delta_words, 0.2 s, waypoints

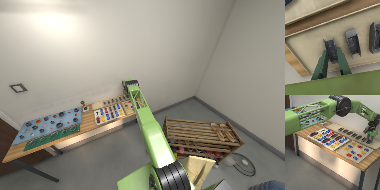R -235 921 1159, 0 100 0, -91 0 -41, 25. Base. Camera 930, 0 61 79, 100 0 0

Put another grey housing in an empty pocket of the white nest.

R left 1 up 16 near 2 tipaway 0 close 4
